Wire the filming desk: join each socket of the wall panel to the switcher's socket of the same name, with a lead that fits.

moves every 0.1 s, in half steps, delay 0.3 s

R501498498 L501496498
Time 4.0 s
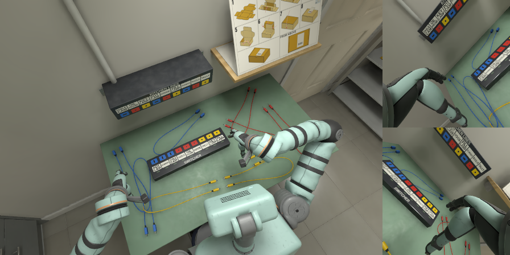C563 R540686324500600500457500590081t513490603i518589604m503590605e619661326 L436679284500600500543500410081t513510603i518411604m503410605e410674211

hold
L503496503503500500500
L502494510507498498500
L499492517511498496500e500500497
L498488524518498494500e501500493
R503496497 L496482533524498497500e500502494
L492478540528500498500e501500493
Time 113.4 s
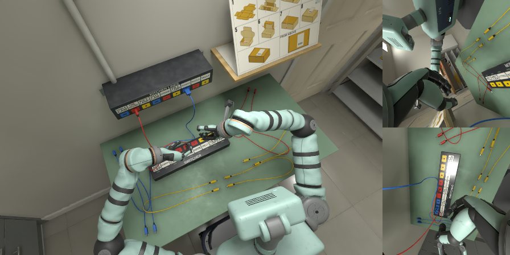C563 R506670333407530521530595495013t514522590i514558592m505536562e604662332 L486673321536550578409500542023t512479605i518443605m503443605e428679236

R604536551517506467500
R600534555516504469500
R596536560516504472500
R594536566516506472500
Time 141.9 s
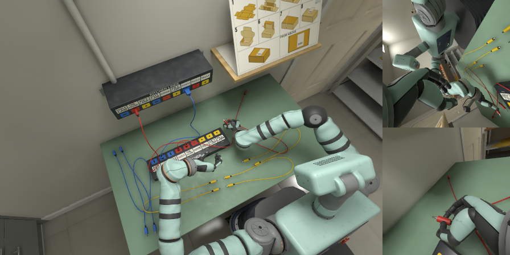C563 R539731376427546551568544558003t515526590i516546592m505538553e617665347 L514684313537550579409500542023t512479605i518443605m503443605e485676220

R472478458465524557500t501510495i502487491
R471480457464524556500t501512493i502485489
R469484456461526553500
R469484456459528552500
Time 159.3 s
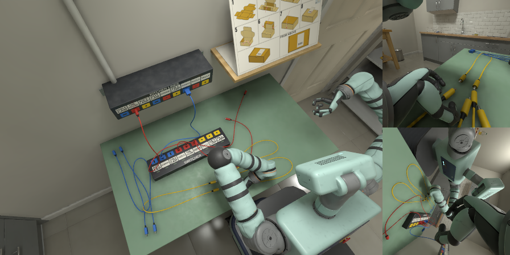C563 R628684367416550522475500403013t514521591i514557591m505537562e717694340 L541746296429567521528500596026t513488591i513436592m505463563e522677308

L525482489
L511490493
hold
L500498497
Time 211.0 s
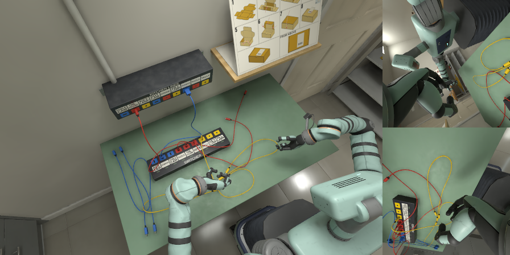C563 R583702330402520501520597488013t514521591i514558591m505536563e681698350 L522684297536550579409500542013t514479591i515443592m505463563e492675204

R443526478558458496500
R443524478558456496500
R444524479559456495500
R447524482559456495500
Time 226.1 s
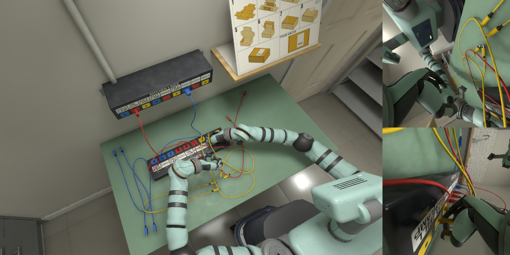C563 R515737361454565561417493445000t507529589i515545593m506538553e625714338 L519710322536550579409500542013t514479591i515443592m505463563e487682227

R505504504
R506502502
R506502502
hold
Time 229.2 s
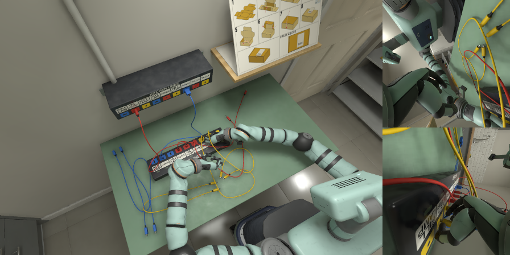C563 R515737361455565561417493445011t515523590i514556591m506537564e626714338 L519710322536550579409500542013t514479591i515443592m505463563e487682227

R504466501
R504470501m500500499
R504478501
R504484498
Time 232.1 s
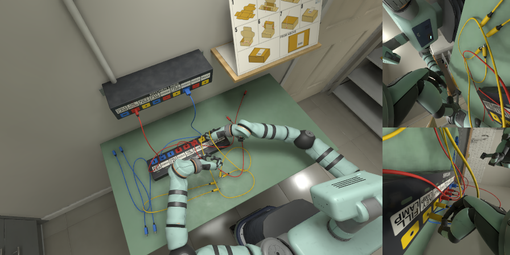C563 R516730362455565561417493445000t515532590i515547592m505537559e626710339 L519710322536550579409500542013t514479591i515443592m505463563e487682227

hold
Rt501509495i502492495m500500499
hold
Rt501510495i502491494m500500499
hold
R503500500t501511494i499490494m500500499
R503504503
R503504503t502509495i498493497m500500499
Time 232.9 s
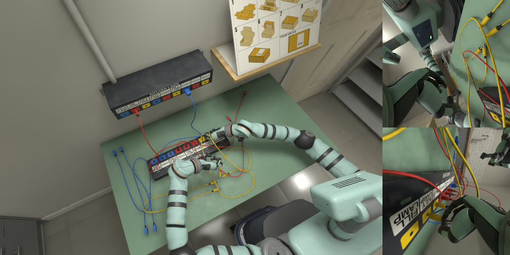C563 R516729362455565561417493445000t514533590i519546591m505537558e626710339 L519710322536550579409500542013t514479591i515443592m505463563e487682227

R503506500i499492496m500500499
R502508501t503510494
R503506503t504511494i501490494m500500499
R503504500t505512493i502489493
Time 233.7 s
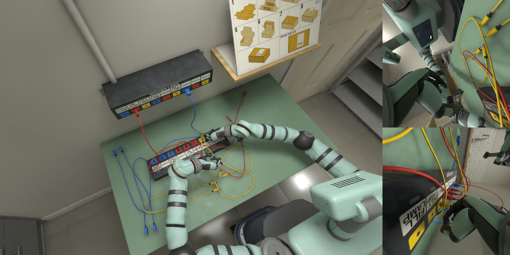C563 R515733363455565561417493445000t512536589i516543591m505537556e626712339 L519710322536550579409500542013t514479591i515443592m505463563e487682227

hold
R506496492t504510493i502491493
R510494488t503498498i500503498m500499503
R518490479t502487501i498514501m500500504
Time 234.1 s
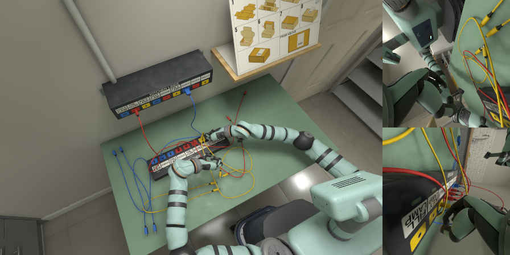C563 R515733363455565561417493445000t512536590i516542591m505537556e626712339 L519710322536550579409500542013t514479591i515443592m505463563e487682227

R524488465t502484502i498516501
R532480456m500501503
R537468450t500494500m500500503
R535450461
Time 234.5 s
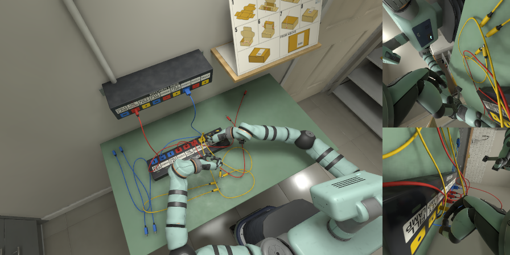C563 R519732358455565561417493445005t514527590i515552591m506537560e629713341 L519710322536550579409500542013t514479591i515443592m505463563e487682227

R532432480
R526418509
R522410536i500499500
R514416561
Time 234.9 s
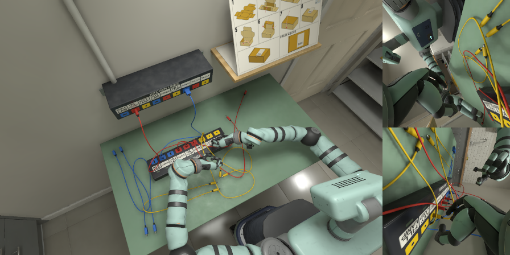C563 R527720351455565561417493445014t514521590i514558592m505537562e635709344 L519710322536550579409500542013t514479591i515443592m505463563e487682227

R509432583
R505454593
R503472596
R501496592
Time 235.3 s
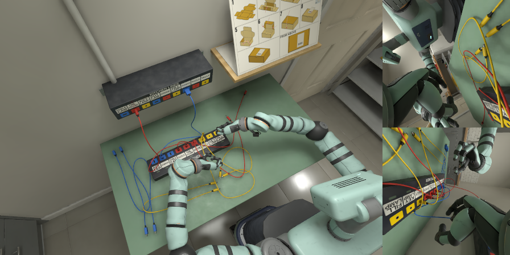C563 R529704366455566560417493445013t514521590i514558591m505537562e636698345 L519710322536550579409500542013t514479591i515443592m505463563e487682227

R500516584
R501530571
R501538555
R503536537
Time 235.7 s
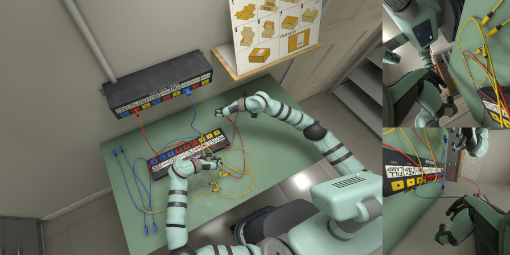C563 R528704384454566560417493444013t514521590i514557591m505537562e629695342 L519710322536550579409500542013t514479591i515443592m505463563e487682227

R505528519
R505514507
hold
hold
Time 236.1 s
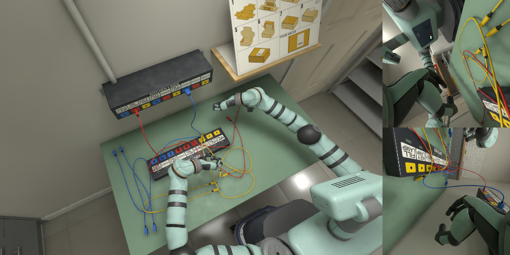C563 R527712394454566560417493445013t514521590i514557591m505537562e623695338 L519710322536550579409500542013t514479591i515443592m505463563e487682227

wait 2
R507498495
R508498494
R508498494
R508498494
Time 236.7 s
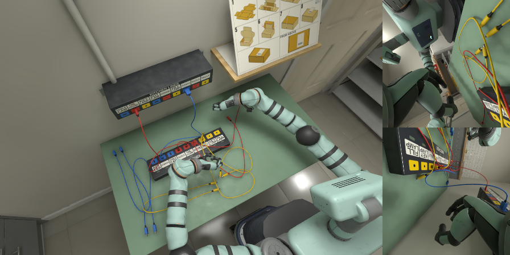C563 R527712394455565561417493445013t514521590i514557591m505537562e622695338 L519710322536550579409500542013t514479591i515443592m505463563e487682227

hold
hold
L504496498
R508496496 B500501500
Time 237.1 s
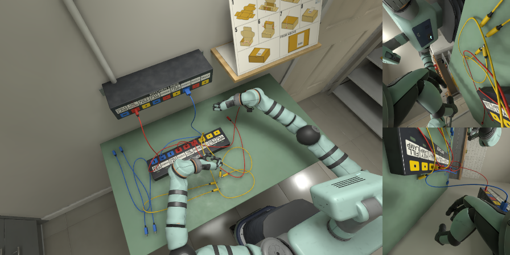C563 R528712394455565561417493445013t514521590i514557591m505537562e623696339 L519710322536550579409500542013t514479591i515443592m505463563e487682227

R511496496 L508496499 B501502500
R514498496 L511496499 B502504500
R517498496 L514498499 B503505500
R517496496 L515498497 B503506500
R521496497 L518496497 B503507500
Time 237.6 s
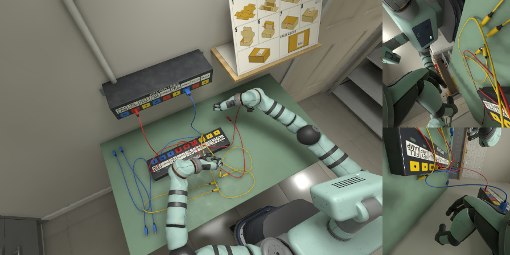C563 R528712394455565561417493445013t514521590i514557591m505537562e624697340 L520710322536550579409500542013t514479591i515443592m505463563e486682227

R524496497 L521496500 B504508500
R525496495 L524496499 B505509500
R527500496 L524496499 B505510500
R528498498 L527498499 B505511500
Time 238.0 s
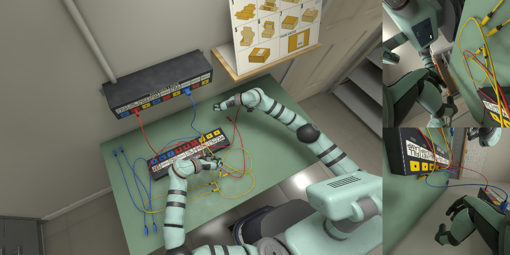C563 R528712394455565561417493445013t514521590i514557591m505537562e626699343 L520710322536550579409500542013t514479591i515443592m505463563e483682226

R529496496 L529496496 B506512500
R532496496 L532496496 B506513500
R533496499 L531496497 B506513500
R533496499 L533496499 B507514500
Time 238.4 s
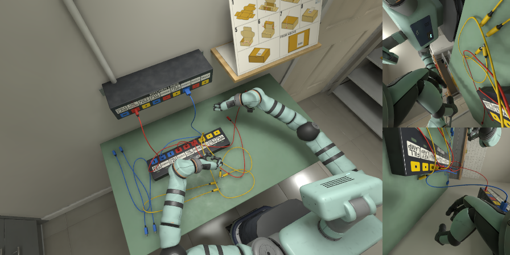C563 R528713394455565561417494445013t514521590i514557591m505537562e628701346 L520710322536550579409500542013t514479591i515443592m505463563e477681227

R534496497 L534496500 B507514500
R534500497 L533498499 B507514500
R537496497 L537496497 B507515500
R537496497 L537496497 B507515500
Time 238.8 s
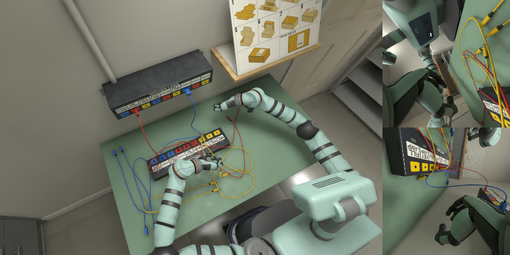C563 R528712394455565561417493445013t514521590i514557591m505537562e628703349 L520710322536550579409500542013t514479591i515443592m505463563e470681228

R535498498 L534496497 B507514500
R535496498 L533496499 B507514500
R535498498 L534498500 B507514499
R533496499 L533498499 B507514499
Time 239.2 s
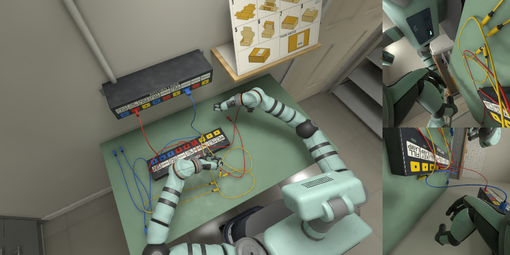C563 R528712394455565561417493445013t514521590i514557591m505537562e629704351 L520710322536550579409500542013t514479591i515443592m505463563e463681229

R531496497 L534496497 B507514500
R529498496 L531496497 B506513500
R528496498 L528498498 B506512500
R528496498 L527496496 B505511500
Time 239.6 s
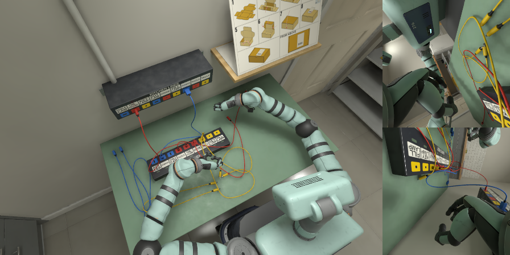C563 R529712394455565561417493445013t514521590i514557591m505537562e629706352 L520710323536550579409500542013t514479591i515443592m505463563e456681232

R525498498 L525496498 B505510500
R523498498 L523496498 B505509500
R521496500 L521496500 B504509500
R518498497 L518498500 B503508500
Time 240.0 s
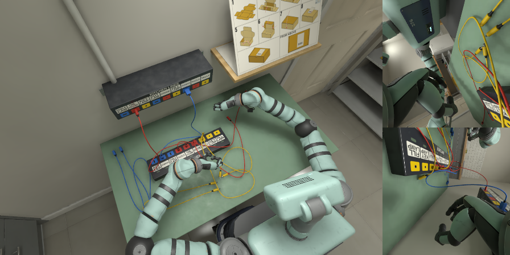C563 R528713394455565561417493445013t514521590i514557591m505537562e629706352 L520710323536550579409500542013t514479591i515443592m505463563e451681234

R515496494 L515496497e504492511 B503506500
R513496497 L514496496e502496510 B503505500
R511498499 L511498499e501500508 B502504500
R507498501 L506498500
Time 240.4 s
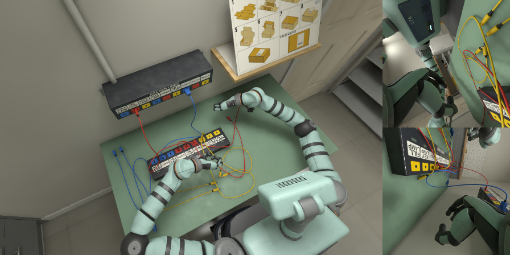C563 R528713394455565561417493445013t514521590i514557591m505537562e629707352 L519710323536550579409500542013t514479591i515443592m505463563e448679236

L505496497 B501501500
hold
R503498497
L500496500
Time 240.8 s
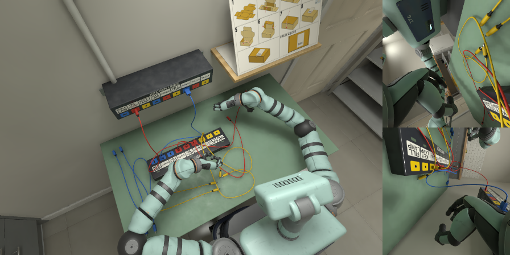C563 R528712394455565561417493445013t514521590i514557591m505537562e628707352 L519710323536550579409500542013t514479591i515443592m505463563e447679237

hold
hold
R501496496 L500496497
R495498491494502495500 L491490492
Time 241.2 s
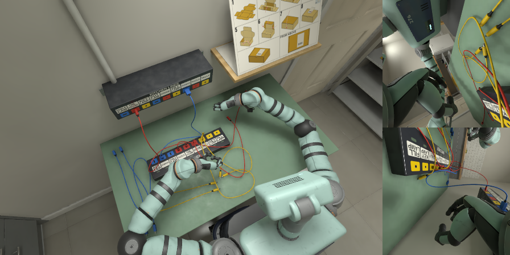C563 R528713394455565561417493445013t514521590i514557591m505537562e628707352 L519710323536550579409500542013t514479591i515443592m505463563e447679237

R486498483485502490500 L480482483
R469498466474504484500 L459470471
R452502449464508475500 L441456458
R439506436455510470500 L427448450
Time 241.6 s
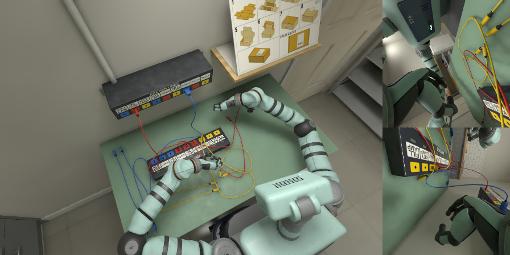C563 R527713393457569559416494446013t514521590i514557591m505537562e626705352 L518709322536550579409500542013t514479591i515443592m505463563e446679234

R433516431452508467500 L419442447
R442534438455508470500 L417440446
R456546453464508475500 L417442446
R475552471476504485500 L426446451
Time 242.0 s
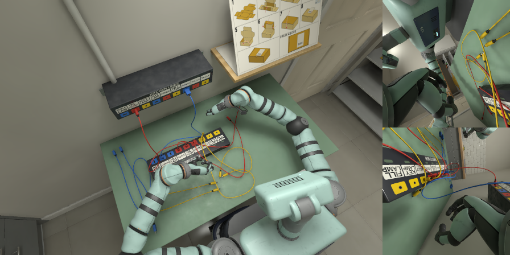C563 R516716381476590536412496452013t514521590i514557591m505537562e607696350 L504699312536550579409500542013t514479591i515443592m505463563e447676217

R490550484486502491500 L438450459
R498538493 L458462470
R501522498 L473476480
R503508497 L488488490
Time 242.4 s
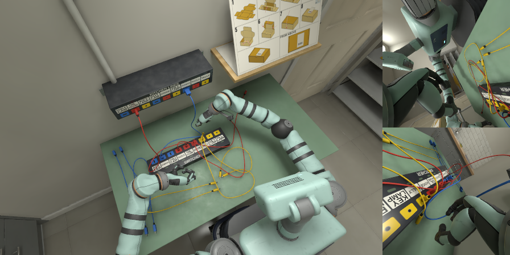C563 R508727371493599514410500457013t514521590i514557591m505537562e595698346 L486688301536550579409500542013t514479591i515443592m505463563e451675205

L498494496
hold
hold
R504498498
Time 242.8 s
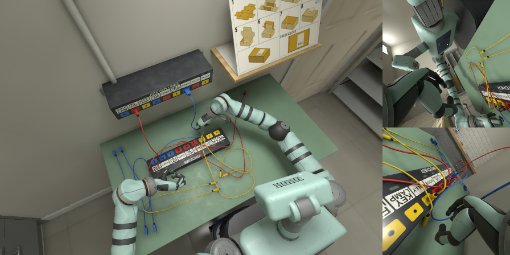C563 R507732371494599513410500457013t514521590i514557591m505537562e595700346 L481684297536550579409500542013t514479591i515443592m505463563e451675204

hold
R504500498
R505508497
R505522494499500502500
R508536491
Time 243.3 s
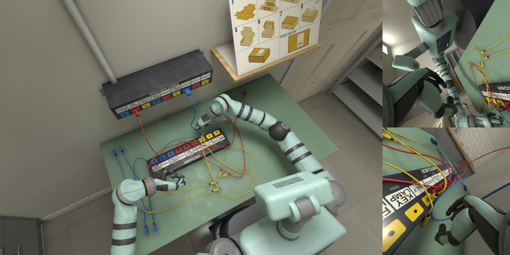C563 R508732371494599513410500457013t514521590i514557591m505537562e595700346 L480684297536550579409500542013t514479591i515443592m505463563e451675204

R508540491
R508536494
R508530494
R505526494
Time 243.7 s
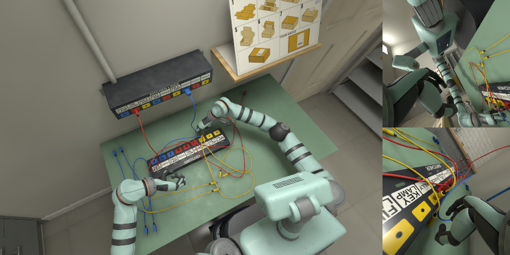C563 R508740369494599512410500457013t514521590i514557591m505537562e597705347 L480684297536550579409500542013t514479591i515443592m505463563e451675204

R504520495
R504512498
R504504498
hold
